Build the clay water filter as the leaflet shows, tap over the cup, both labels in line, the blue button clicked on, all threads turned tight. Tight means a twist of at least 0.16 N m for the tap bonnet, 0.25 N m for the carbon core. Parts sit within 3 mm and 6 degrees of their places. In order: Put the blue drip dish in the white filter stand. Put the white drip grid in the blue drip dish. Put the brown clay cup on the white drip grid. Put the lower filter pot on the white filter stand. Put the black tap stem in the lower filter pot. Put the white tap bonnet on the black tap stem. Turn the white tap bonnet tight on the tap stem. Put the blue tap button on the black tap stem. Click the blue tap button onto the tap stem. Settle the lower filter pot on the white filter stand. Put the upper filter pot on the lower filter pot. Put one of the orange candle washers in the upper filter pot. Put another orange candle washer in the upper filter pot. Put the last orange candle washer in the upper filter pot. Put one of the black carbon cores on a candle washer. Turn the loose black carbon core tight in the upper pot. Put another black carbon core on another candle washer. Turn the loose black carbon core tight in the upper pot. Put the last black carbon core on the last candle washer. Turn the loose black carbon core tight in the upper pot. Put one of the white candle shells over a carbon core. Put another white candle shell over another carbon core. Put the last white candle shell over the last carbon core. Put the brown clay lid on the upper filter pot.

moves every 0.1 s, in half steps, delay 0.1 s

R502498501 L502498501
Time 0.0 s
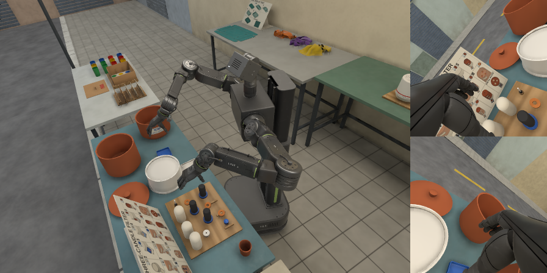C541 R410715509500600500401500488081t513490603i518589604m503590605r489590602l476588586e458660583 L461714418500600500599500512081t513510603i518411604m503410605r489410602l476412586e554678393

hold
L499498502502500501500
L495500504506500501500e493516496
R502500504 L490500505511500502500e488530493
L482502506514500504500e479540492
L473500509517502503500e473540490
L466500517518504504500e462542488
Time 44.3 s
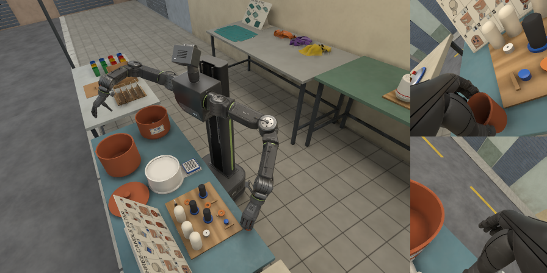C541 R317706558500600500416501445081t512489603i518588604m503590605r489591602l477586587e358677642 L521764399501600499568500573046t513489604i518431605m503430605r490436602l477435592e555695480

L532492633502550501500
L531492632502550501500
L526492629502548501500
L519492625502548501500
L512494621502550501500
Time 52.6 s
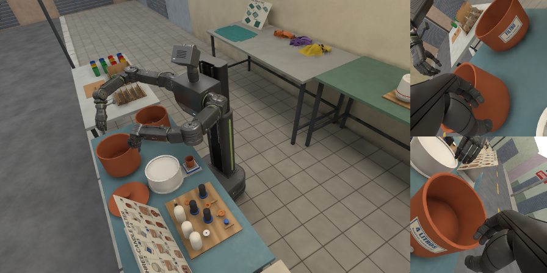C541 R318724544479597489528495404027t512520604i518559605m503560605r489560602l477561592e354683635 L375731498483598488554499416028t513481604i518441606m503440605r490440602l476438592e464679462

R503522483502454508500 L399490496494488510500e424504549
R505522484501456510500 L415494496495490511500e437510544
R506528487500464507500 L441506496
R504532490501474506500 L464518497497496505500
R503524495501486503500 L486518496
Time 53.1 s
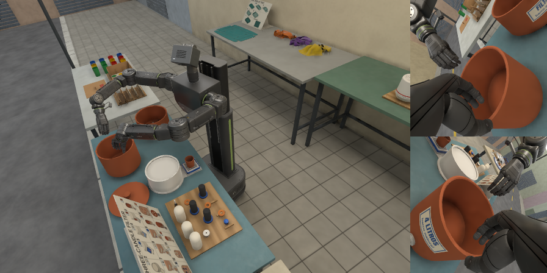C541 R318729541477596483557499418028t512519604i518560605m503560605r489560602l477561592e351685628 L354729497478596483560500420028t513481604i518441606m503440605r490440602l476438592e449680471

L497510498
hold
hold
hold
hold
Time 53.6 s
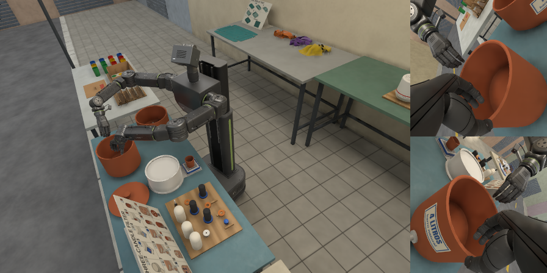C541 R318732540477596482562500421028t512519604i518560605m503560605r489560602l477561592e351686627 L352732497477596482561499421028t513481604i518441606m503440605r490440602l476438592e447681473

R504498498
hold
hold
R506498499
hold
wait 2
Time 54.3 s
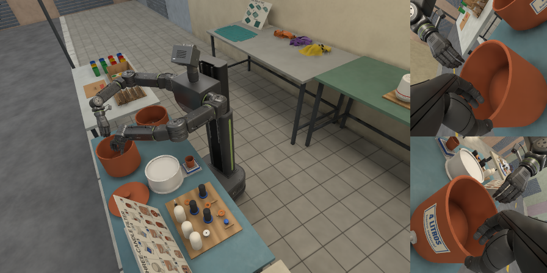C541 R318732540477596482562500421028t512519604i518560605m503560605r489560602l477561592e351686627 L352732497477596482561499421028t513481604i518441606m503440605r490440602l476438592e447681473

R502514501 L503516499
R502532501499500502500 L502534497501498503500
R502544501e497512493 L502548497
R503546499e499508494 L502548497
R503538499e496510491 L503542499
R504530500 L504532500
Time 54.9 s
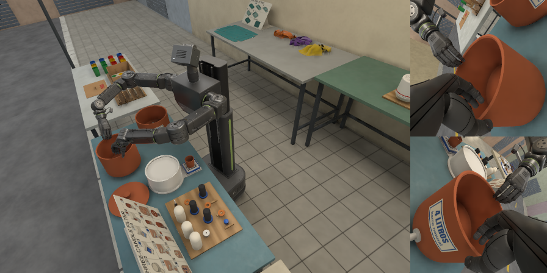C541 R318738540477596482562500421028t512519604i518560605m503560605r489560602l477561592e351687626 L351738496477596482562500421028t513481604i518441606m503440605r490440602l476438592e447685472

L504520500
R503508502
hold
hold
R503498499
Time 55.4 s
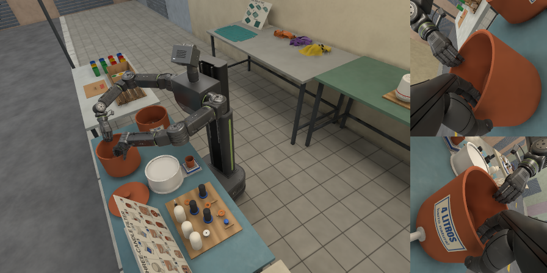C541 R318743540477596482562500421028t512519604i518560605m503560605r489560602l477561592e351689626 L352743496477596482562500421028t513481604i518441606m503440605r490440602l476438592e447688472

hold
hold
hold
L504496500
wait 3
Rt500503500i500498500m500497500r500497500l500497500 Lt500497500i500504500m500503500r500503500l501502500
Rt500505500i500496500m500495500r500495500l500495500 Lt500495500i500506500m500505500r500505500l501504500
Ri500496500r500495500l500495500 Li500506500m500506500r500505500l500504500
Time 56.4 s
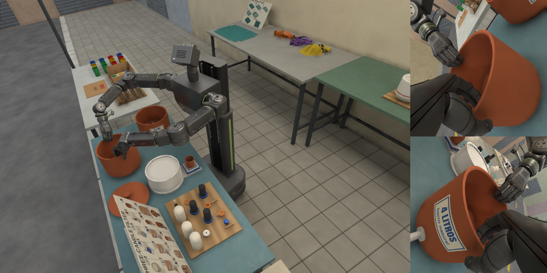C541 R318743540477596482562500421028t512519604i518559605m503559605r489560602l477561592e351689626 L352743496476596482562500421027t513480604i518441606m503441605r490440602l477438592e447687472

Rt500504500i500496500m500495500r500495500l500495500 Lt500495500i500506500m500506500r500505500l500505500
Rt500504500i500496500m500495500r500495500l500495500 Lt500496500i500506500m500506500r500505500l500505500
Rt500504500i500496500m500495500r500495500l500494500 Lt500496500i500506500m500506500r500505500l500506500
Rt500504500i500496500m500495500r500495500l500494500 Lt500496500i500506500m500506500r500505500l500506500
Rt500504500i500495500m500495500r500495500l500494500 Lt500496500i500507500m500506500r500505500l500506500
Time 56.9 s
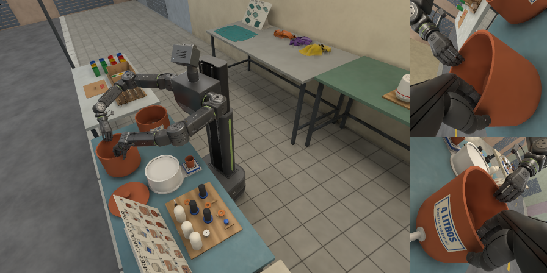C541 R318743540477596482562500421014t513526604i518553605m503551605r489552602l477553592e351689626 L352743496477596482562500421010t513473605i518451606m503450606r490448602l477446592e447687472

Rt500504500i500495500m500495500r500494500l500494500 Lt499495500m500506500r500506500l500506500
Rt500504500i500495500m500495500r500499500l501495500 Lt499495500i500501499m500501499r500504500l500506500
Rt500505500i500495500m501500500l501499499 Lt501490497i499509497m500504498r500503499l500508500
Rt500500499i500495500l501500499 Lt504469483i498521490m501510494r501506497l500507499
Rt501511496i500494498m500495498r501497499l501498499 Lt508455465i497530482m501516491r501509496l501505498
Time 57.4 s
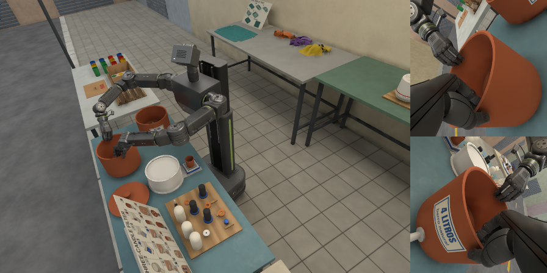C541 R318743540477595481562500421004t513530605i518547606m503547606r489549603l477547592e350689626 L352742497476595482561500421002t513470605i518455606m503454606r489453603l476455593e447687472

Rt504531483i499483491m500488494r501494498l500498500 Lt510452457i497532479m501516490r501509496l502506498
Rt508545467i498473483m501483491r501491496l500498499 Lt510452457m500516491r501507497
Rt510548459i498471480m502482489r501491496l500497499 Lt510452458i496532479m501516491r501508497l502505498
Ri499472481l501496499 Ll502506498
hold
Rl500496499
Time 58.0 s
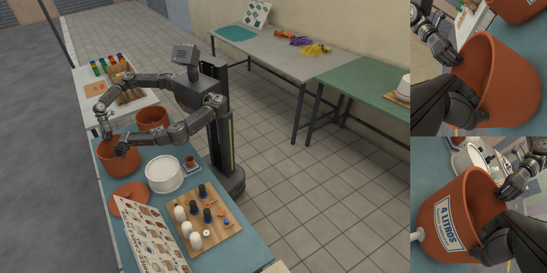C541 R318743540477595481562500422000t513532604i518545605m503545605r490547602l477547592e350689626 L352742497476595482561500420000t513469604i518457606m503456605r489454603l476456593e447688472

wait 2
R500460500 L501462494
R503422499 L504424493
R511382493500504500500 L512384489r502509496e515440495
R533354492e504450500 L532354487502498501500e525430490
R557356481499506502500e504450498 L555358476502500501500i496533478r502510495l500501500e540436480
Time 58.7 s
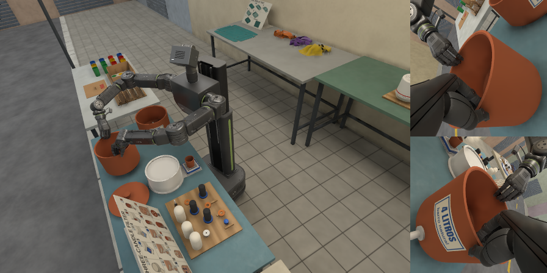C541 R317735539477596482562500422000t514533604i518545605m503546606r490547602l477544591e351687627 L351735496477596482561500421000t514468604i518456606m503456606r489454603l477460592e448684472

R576374469e504452493 L571376462500502500500e555450473
R591404456500508500500e503460488 L585406447500504500500e570464463
R604428447500508500500e502464482 L594428436500504500500e583478458
R614446442500510500500e500466477 L603448433500504500500e591488456
R621458441497510501500e500466469 L612458431500506500500e597496457
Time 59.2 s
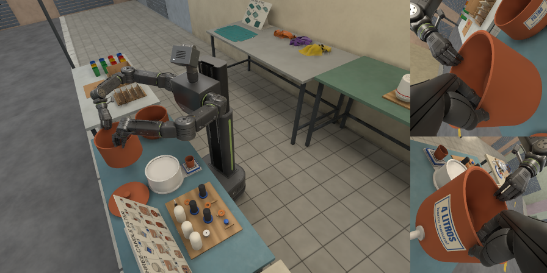C541 R332714532476596483560501420000t514533604i518545605m503546606r490547602l476544591e352677626 L364714488476596483558500419000t514468604i518456606m503456606r491454603l477461592e461674465

R623464442497510501500e501464461 L613466432500506500500e599502463
R623468442497508501500e501460453 L612470431500506500500e593506471
R614472446498508499500e504460448 L603472437500504500500e589508475
R598474453498508499500t508546460m502481488r501491496e506462449 L589474445500504500500t509453458m502517489r500509495l498500500e573508482
R566478470e504472463 L562478465e547504492
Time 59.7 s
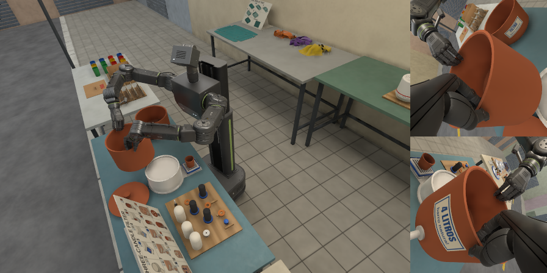C541 R356709519475596485555501417000t514533604i518545605m503546606r490547602l476544591e352670619 L386709474475595484554500416000t514468604i518456606m503456606r491454603l477461592e481674457

Re503484480 L534484483e521500497
R513486501 Le503498499
hold
hold
L506488501500498500500
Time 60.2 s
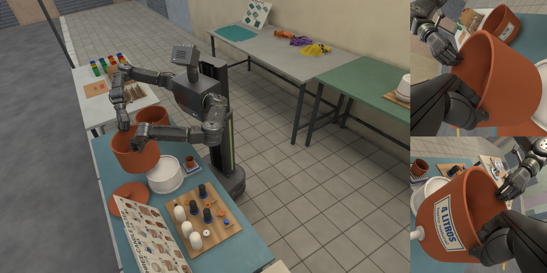C541 R364708515475596485554501416000t513533604i518545605m503546606r490547603l476544591e352667614 L393708469475596485553500415000t514468604i518456606m503456606r489454602l477460592e488675456

B499502498
B498507492
B496514483
B494522473
B492530463
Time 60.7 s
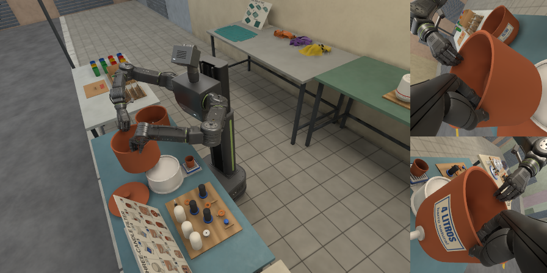C541 R364708517475596485552500414000t513533604i518545605m503546606r490547603l476544591e356667616 L392708470475596485550500414000t514468604i518456606m503456606r489454602l477460592e487675454

B491537455
Rt509546461i497471480l501500500 B489543447
L506488499 B488549440
B487555433
R504486500 B486560428
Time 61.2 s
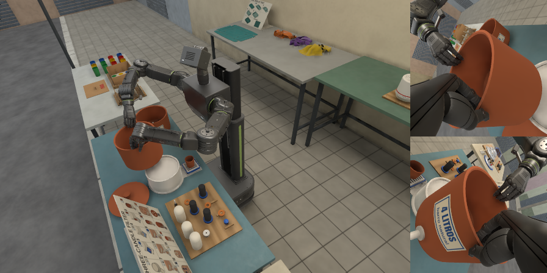C541 R372708524473596490537500407000t513533604i518545605m503546606r490547603l476544591e380667624 L392708473473596490535500406000t514468604i518456606m503456606r489454602l477460592e482675442

B485563423
B485566419
B485569416
Lt509453459i496533479l497500500 B485570415
B485570415
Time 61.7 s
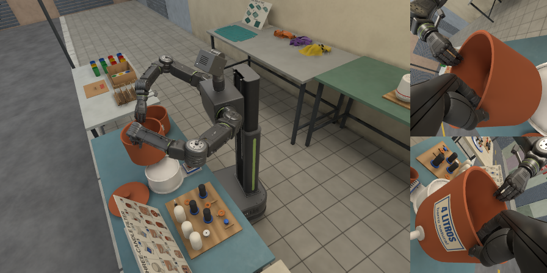C541 R387707534471596498509500400000t513533604i518545605m503546606r490547603l476544591e422667627 L392708479471596498508500400000t514468604i518456606m503456606r489454602l477460592e470675424

B485569416
B485568417
B485566419
B486563423
B486559429
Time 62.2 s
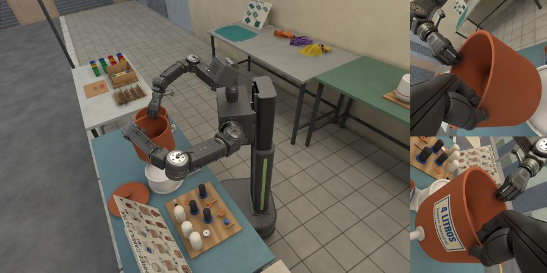C541 R405707539472596506479500402000t513533604i518545605m503546606r490547603l476544591e466667617 L393708485472596507478500403000t513468604i518456606m503456606r489454602l476459592e451675410

Lt508453459l499502499 B487554435
B488548441
B490542448
Rt508546461m502480487r501490495l501501501 B491535457
Ll500501500 B493528466
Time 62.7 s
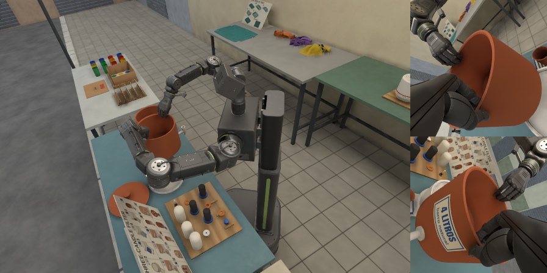C541 R419707538474596513457501410000t513533604i518545605m503546606r490547603l476544591e497667601 L396708489474596513456500410000t513468604i518456606m503456606r489454602l476460591e435675402

B494520475
Ll502502499 B496513483
hold
Rl502500500
hold
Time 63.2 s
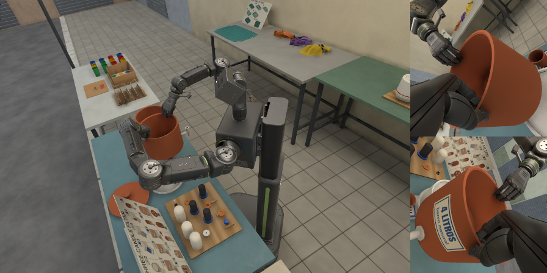C541 R424707538475596515450500414000t513533604i518545605m503546606r490547602l477544592e507667594 L397708490475596515449500414000t513468604i518456606m503456606r489454602l477461591e429675401

hold
hold
hold
R507488455 L500488458500502500500
R506488414500506500500 L496490420500506500500
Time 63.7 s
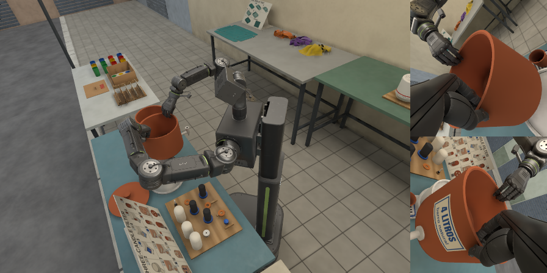C541 R424707538475596515450500413000t513533604i518545605m503546606r490547602l477544592e507667594 L397708491475596515449500414000t513468604i518456606m503456606r489454602l477462590e429675401

R505490376500508500500e436456448 L490490383500508500500
R504488358500510500500e428446434 L488488368502508501500
R504488361499510502500e430446428 L488488372502508501500
R505490378499510502500e435454426 L488490387
R506500412e449470442 L494500419499504502500
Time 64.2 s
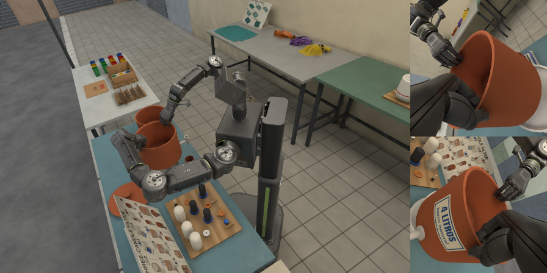C541 R424708513476596517446501416000t514533604i518545605m503545606r490547602l477544592e493657581 L394708468477596517444501417000t513468604i518456606m503456606r489454602l478462590e436680385

R506510445e463486461 L498508450
R507508474t507546462i497470479r501491496e479496480 L501508475
Re490500489
hold
hold
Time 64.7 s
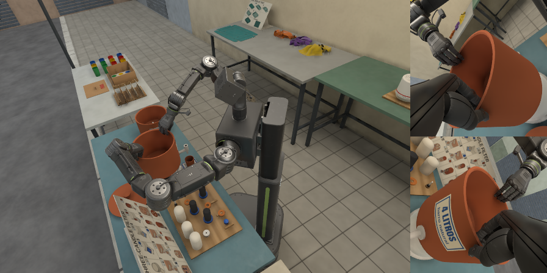C541 R424711504476596517444501417000t513533604i518545605m503545606r490547602l477544592e489655577 L393711459477596517442501419000t513468604i518456606m503456606r489454602l478462590e438681382

hold
hold
R505496503 L506496501
R505504508 L507504504
R506510509 L508510505
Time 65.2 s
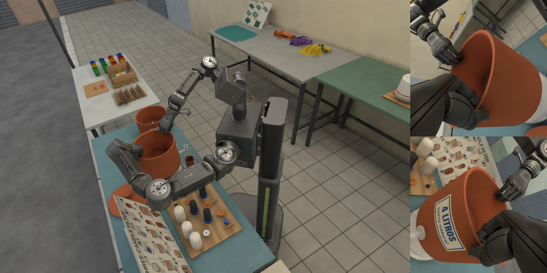C541 R424711504476596517444501417000t513533604i518545605m503545606r490547602l477544592e489655577 L393712459477596517442500419000t513468604i518456606m503456606r489454602l478462590e438681382

R506510506499500502500 L508508503499498502500
R507508504 L506508501
R506508501 L507506500
R507506500e496504500 L506506499
R507506500e495504497 L506506499
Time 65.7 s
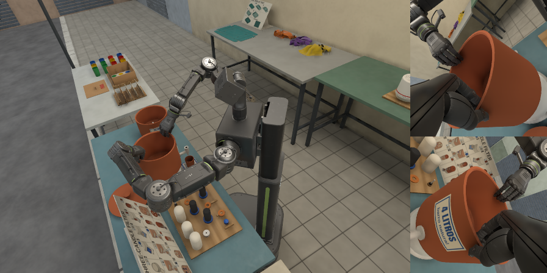C541 R424716505476596517445500417000t513533604i518545605m503545606r490547602l477544592e488657578 L393716459476596517442500418000t513468604i518456606m503456606r489454602l478462590e438683381

R510504499501502503500e496500495 L508504498502498504500
R511502497e496500495 L512502496
R511500497501502503500e497500498 L509500496502498504500
Re497500498
hold
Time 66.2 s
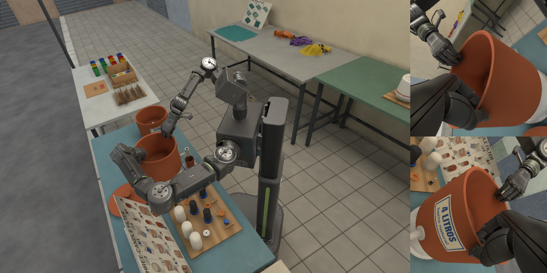C541 R425717504474595518445500417000t513533604i518545605m503545606r490547602l476544592e488657577 L394717459474595518442500418000t513468604i518456606m503456606r489454602l477462590e439684380

hold
hold
R504490500500500500500 L504490500500500500500
hold
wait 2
R507488500500500500500 L507488500500500500500
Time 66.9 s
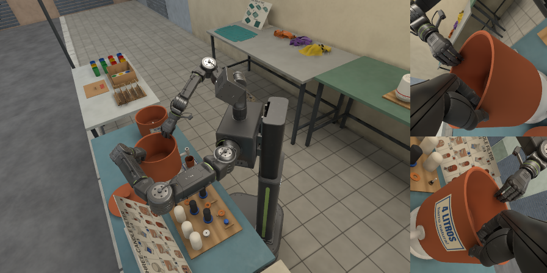C541 R425717504473595518445500417000t513533604i518545605m503545606r490547602l477544592e488657577 L394717459475595518442500419000t513468604i518456606m503456606r489454602l477462590e439684380

Rm501480486l501501500
hold
hold
R507488500
L507488500500500500500
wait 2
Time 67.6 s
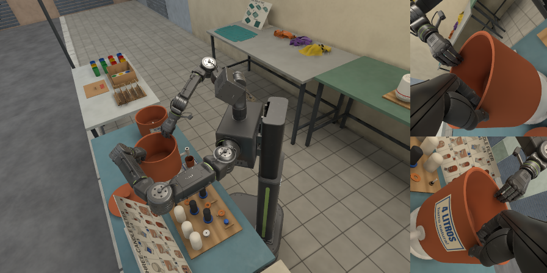C541 R425717504474595518445500416000t513533604i518545605m504545605r490547602l477544592e488657577 L394717459475595519441501419000t513468604i518456606m503456606r489454602l478462590e439684380

hold
R506500501t505543470i498474483m500483489r500493497 L505498503t507457468i497528483m502515490r501508496
Rt501520491i499488494m500492496r500497499 Lt501478491i499513495m501507497r501503499
Rt500499500i500501500m500501500r500501500 Lt500501500i500499500m500499500r500499500
R507496500500500500500l500501500 L506496499l500499500
Rt500499500i500501500m500502500r501502500l500502500 Lt500500499i497498500m500498500r500498500l500498500
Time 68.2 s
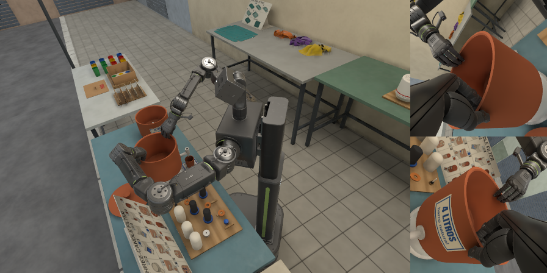C541 R425717504473595518445500416004t513531604i518547605m504547606r490548603l478545592e488657577 L394717459475595519441501419003t513471605i520456606m503456606r490454602l478462590e439684380

R504498500t500499499i500501499m500502499r500502500l500503500 Lt500500499i499497500m500497500r500497500l499497500
Rt500496499i500504499m500504499r500504500l499506500 Lt500502499i500494500m500495500r500495500l499495500
Rt500491500i500510499m500509499r500509500l499510500 Lt500507500i500486499m500491500r500490500l499486501
Rt500492501i500510500r500507500l500508500 Lt500509500i500482498m500491500r500491500l499486501
Rt500495501i500506501l500508500 Lt500505500i500487498r500495500l500487501
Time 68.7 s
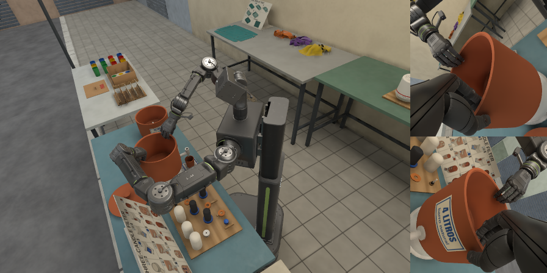C541 R425717504473595518445500416016t513525604i518554604m504553605r490554603l477553592e488657577 L394717459475595519442501419015t513476604i518449607m503448606r489446602l476452591e439684380

Ri500501501 Lt500501500i500497499l500492501
Li500503500l501496500
R503496502m499500500 Ll501498500
R501468506498504499500 L502496501499498502500m500500499
R501434513 L501494503499496502500
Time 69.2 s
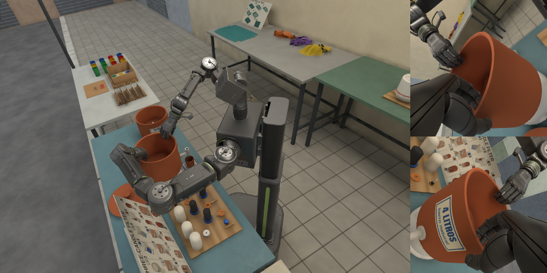C541 R425717504474595518445500416023t513522604i518557605m503557605r490557603l477559592e488657577 L394717459475595519442501419023t513479604i518443605m503444606r489443602l477442592e439684380

R505418541495510497500 L501488503
R512424576493516496500 L502482501
R517450612491522492500e577514562 L502476501
R521476633489524491500e584528566 L503472502
R522494643487526490500e585538565 L503470502
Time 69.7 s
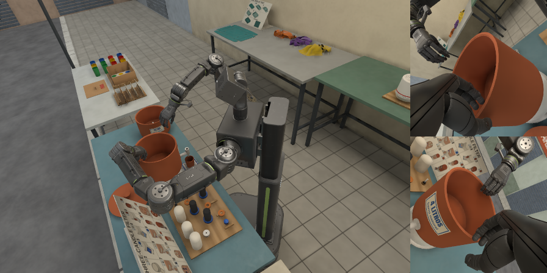C541 R427704517478596516437499422023t513522605i518557605m503557605r490557603l477559592e497656584 L394714459474595518443500418023t513479604i518443605m503444605r489443602l477442592e439683380

R520502645489526488500e583544559 L502470501
R520502645489528488500e580544550 L503470499
R522504643489528488500e575546542 L503470499
R520504645489528488500e570544535 L503472499
R522504643489526488500e563540528 L502474501
